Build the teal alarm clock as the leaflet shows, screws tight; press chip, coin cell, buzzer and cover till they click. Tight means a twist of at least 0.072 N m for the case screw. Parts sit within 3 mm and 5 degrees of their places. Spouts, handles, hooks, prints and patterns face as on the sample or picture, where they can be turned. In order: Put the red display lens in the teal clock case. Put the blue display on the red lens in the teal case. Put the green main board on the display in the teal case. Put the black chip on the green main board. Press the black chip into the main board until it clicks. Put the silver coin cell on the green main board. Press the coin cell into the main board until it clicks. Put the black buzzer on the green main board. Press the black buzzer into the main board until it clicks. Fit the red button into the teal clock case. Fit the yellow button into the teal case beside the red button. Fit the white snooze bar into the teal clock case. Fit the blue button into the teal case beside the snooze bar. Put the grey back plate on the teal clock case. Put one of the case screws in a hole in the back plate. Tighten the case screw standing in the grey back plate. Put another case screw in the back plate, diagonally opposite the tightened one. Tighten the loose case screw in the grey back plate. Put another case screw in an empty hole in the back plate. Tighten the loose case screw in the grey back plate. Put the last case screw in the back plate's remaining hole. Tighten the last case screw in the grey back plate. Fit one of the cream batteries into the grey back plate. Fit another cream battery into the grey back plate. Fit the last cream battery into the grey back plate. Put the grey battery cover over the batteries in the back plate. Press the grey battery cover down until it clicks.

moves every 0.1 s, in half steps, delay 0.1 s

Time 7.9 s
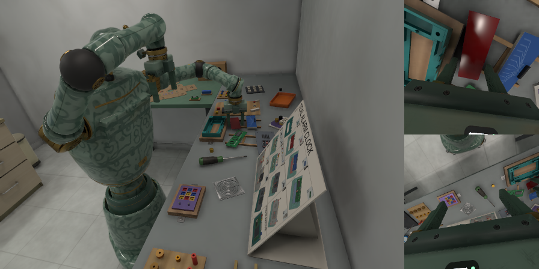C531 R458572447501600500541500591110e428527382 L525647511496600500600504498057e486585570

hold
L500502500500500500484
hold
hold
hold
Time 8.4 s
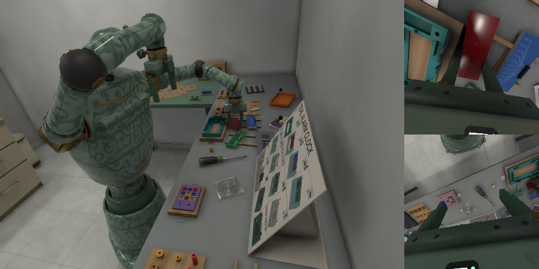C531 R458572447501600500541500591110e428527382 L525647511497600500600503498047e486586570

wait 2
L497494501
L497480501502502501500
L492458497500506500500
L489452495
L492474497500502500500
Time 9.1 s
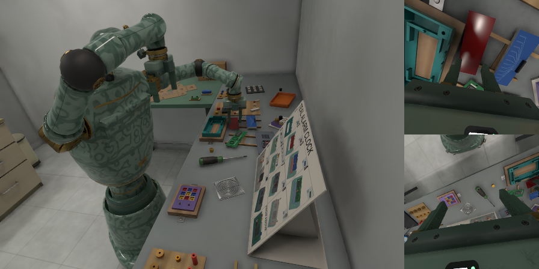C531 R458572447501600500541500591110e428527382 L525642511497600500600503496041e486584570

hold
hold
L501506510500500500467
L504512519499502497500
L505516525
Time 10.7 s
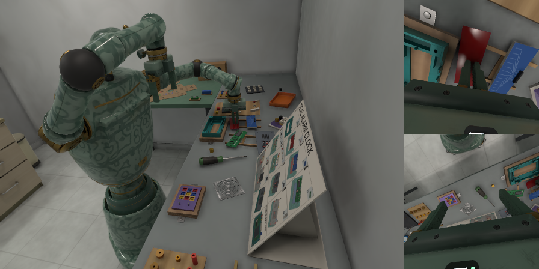C531 R458572447501600500541500591110e428527382 L526647516500600500600500492007e483585574

L509500497
L508502498
hold
L502500501
L500494500
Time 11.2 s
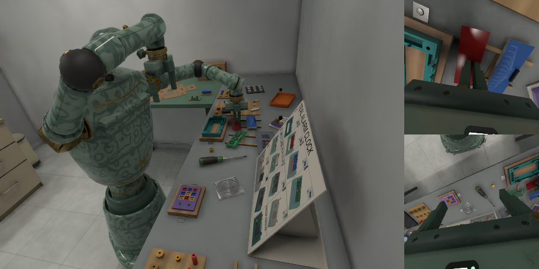C531 R458572447501600500541500591110e428527382 L529647516500600500600500492007e484586572

L500488500
L497480501
L494476498501500498540
L492478497501500498540
L492482497500500500540
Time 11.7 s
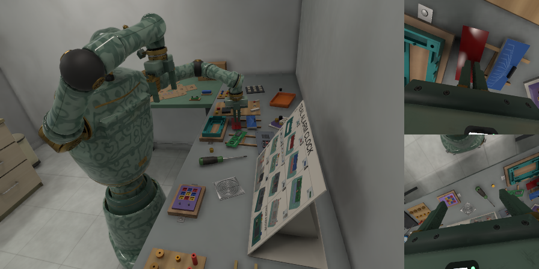C531 R458572447501600500541500591110e428527382 L528643516500600500600500492008e484585572

L495490497499500502520
hold
hold
hold
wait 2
L497516498498500499497
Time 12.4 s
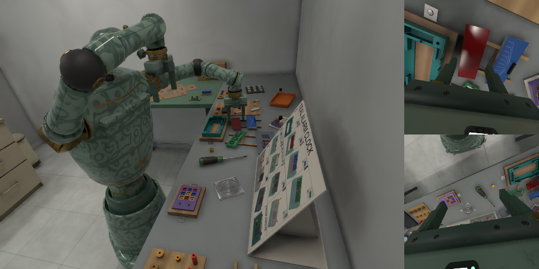C531 R458572447501600500541500591110e428527382 L527641515500600500600500492059e484584573

L496532495497498501500
L498532496
L499522497
hold
L497502501
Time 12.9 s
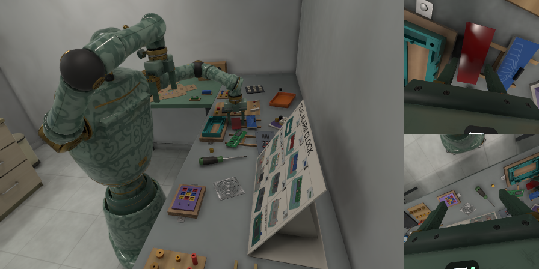C531 R458572447501600500541500591110e428527382 L527647514499600499600501493056e484586572

hold
hold
L500498500500500500485
hold
hold
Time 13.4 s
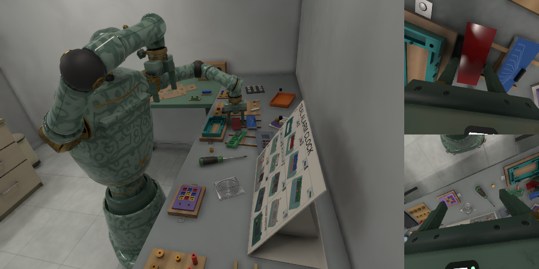C531 R458572447501600500541500591110e428527382 L527648514499600499600501493047e484586572

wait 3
L500496500
L500484500500502500500
L496468500
L484448495500504500500
L470434490501508498500
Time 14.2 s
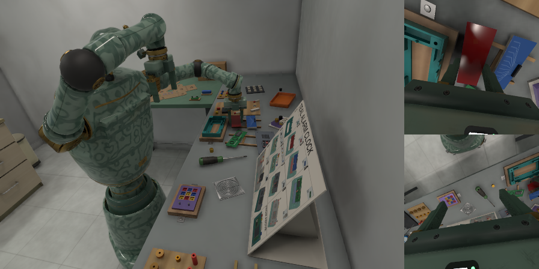C531 R458572447501600500541500591110e428527382 L526643514499600499600501492047e484585573

L444444480501510498500
L419464471500510500500
L406484468499510502500
L408502469501510503500
L425516476502510501500
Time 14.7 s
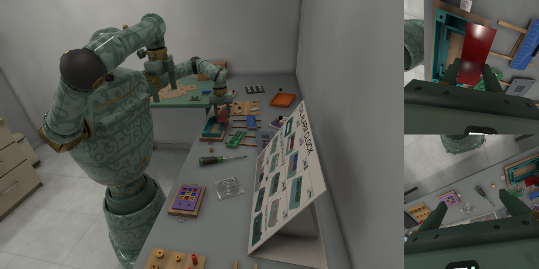C531 R458572447501600500541500591110e428527382 L510633509501600499599499483047e481581575

L449522484500508500500
L473524490499508502500
L489520495499506502500
L496512500500504500500
hold
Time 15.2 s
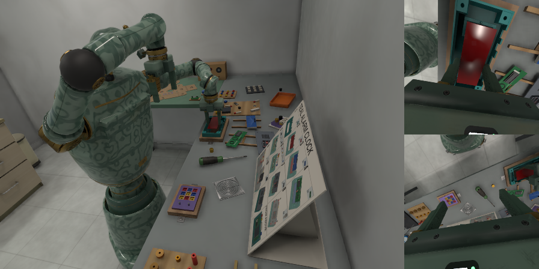C531 R458572447501600500541500591110e428527382 L498638504500600500597500476047e482583575

L498498499500500500500
L498498499
hold
hold
L501506503
L500514504
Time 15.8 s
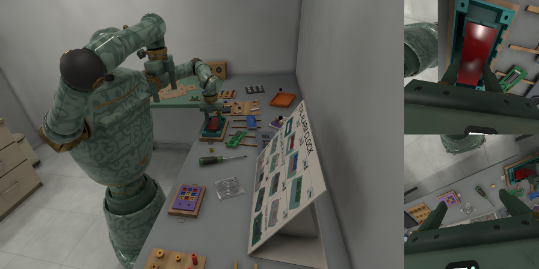C531 R458572447501600500541500591110e428527382 L498639505500600500597500475047e482583575

L499518502499498502500
L498516499
L500512500500500500500
L499508502
L497506501
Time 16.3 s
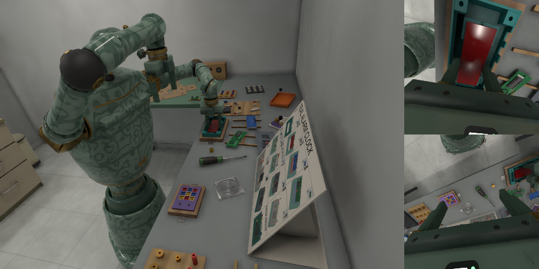C531 R458572447501600500541500591110e428527382 L498643505500600500597500476047e481585575

L498504499
L500504500
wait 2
L500500500
hold
L498500499
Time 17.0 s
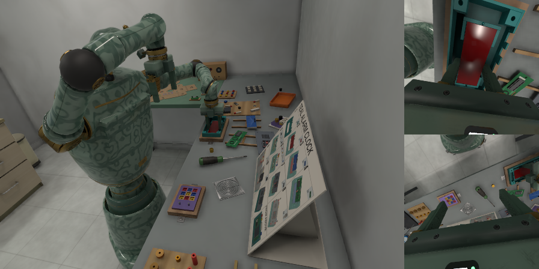C531 R458572447501600500541500591110e428527382 L498644505500600500597500476047e481585575

L497500498
L497502501
hold
hold
hold
L500506500
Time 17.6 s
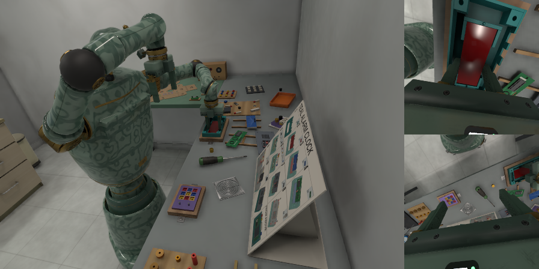C531 R458572447501600500541500591110e428527382 L498645505500600500597500476047e481585575

L500510500
L500510500
L499508502500500500510
L497504501500500500506
hold
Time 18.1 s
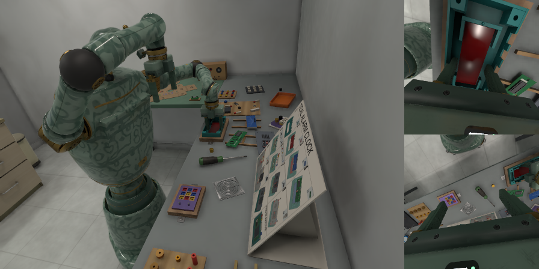C531 R458572447501600500541500591110e428527382 L498647505500600500597500476057e481586575

hold
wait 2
R490502482500518500500 L499490502
R480508461500536500500 L500472500
R469514437500542500500 L504446498
R462518418500542500500 L513430501500498500500e502470501
